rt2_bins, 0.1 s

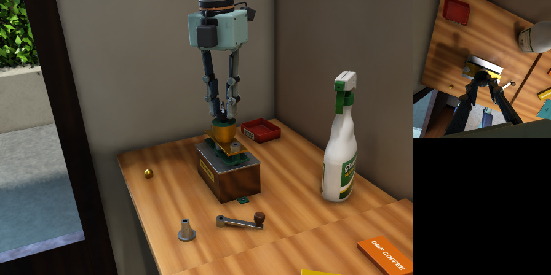R 544 62 180, 0 -1 -100, 52 -85 1, 27. Base. Camera 195 -597 466, 38 82 -43, 89 -45 -7

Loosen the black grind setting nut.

0 128 128 128 129 128 174 223 128 128 128
